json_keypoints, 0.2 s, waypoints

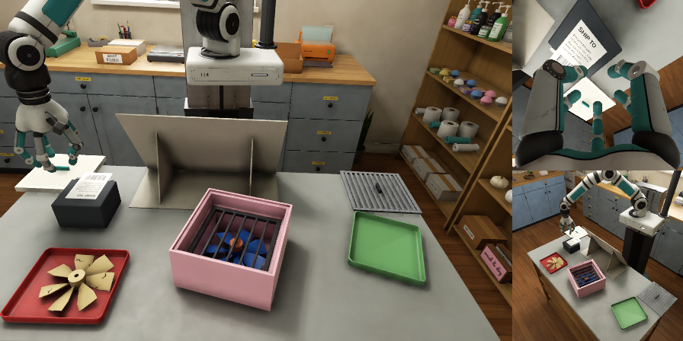R 506 -412 166, 0 -1 -100, -23 -97 1, 60, tips 0 -38 147, 36 -12 146, 22 31 146, -22 30 147, -36 -12 146. Base. Camera 1216 -32 599, -82 13 -56, 13 99 5
{"arm": {"points": [506.1, -410.6, 285.9, 515.4, -372.8, 165.6, 497.5, -450.5, 166.2], "thumb": [0.0, -38.1, 146.5], "index": [36.1, -11.7, 146.2], "middle": [22.2, 30.6, 146.4], "ring": [-22.1, 30.4, 146.7], "little": [-35.9, -11.9, 146.5]}, "base": [0.0, 0.0, 0.000]}

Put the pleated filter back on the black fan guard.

{"arm": {"points": [423.9, -462.5, 284.1, 431.9, -423.7, 163.9, 416.5, -502.5, 164.2], "thumb": [0.0, -38.4, 146.2], "index": [36.4, -11.9, 146.3], "middle": [22.4, 30.9, 146.4], "ring": [-22.4, 30.6, 146.8], "little": [-35.0, -11.6, 146.4]}, "base": [-0.2, -0.7, 0.000]}
